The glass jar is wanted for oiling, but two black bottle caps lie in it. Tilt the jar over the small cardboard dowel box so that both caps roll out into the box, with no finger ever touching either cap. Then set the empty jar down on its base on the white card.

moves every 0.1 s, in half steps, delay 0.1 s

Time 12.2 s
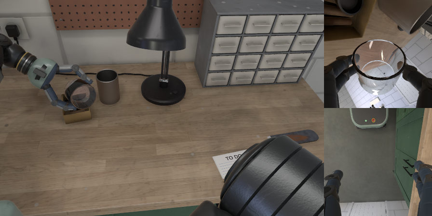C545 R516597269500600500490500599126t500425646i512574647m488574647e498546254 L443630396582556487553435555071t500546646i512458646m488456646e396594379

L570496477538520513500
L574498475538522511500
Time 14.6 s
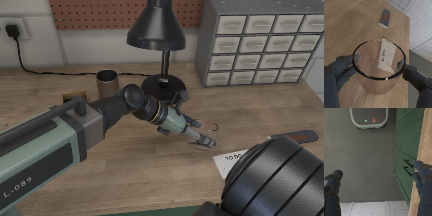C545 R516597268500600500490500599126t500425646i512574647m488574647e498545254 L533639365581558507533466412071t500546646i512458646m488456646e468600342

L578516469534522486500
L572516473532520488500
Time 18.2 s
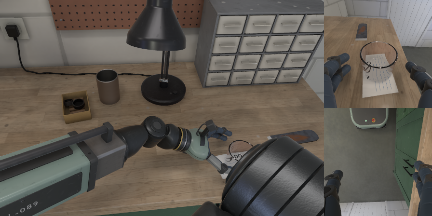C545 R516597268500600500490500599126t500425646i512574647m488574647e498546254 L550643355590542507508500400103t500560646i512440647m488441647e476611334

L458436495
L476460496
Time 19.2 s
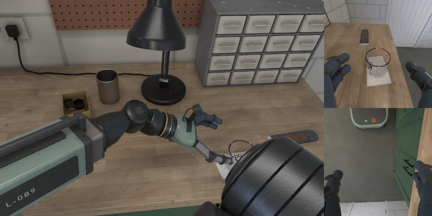C545 R516597268500600500490500599126t500425646i512574647m488574647e498545254 L541631354590542507507500400103t500560646i512440647m488441647e468601333

hold
hold
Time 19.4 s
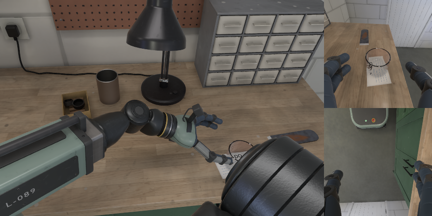C545 R516597268500600500490500599126t500425646i512574647m488574647e498545254 L541631354590542507507500400103t500560646i512440647m488441647e468601333

done
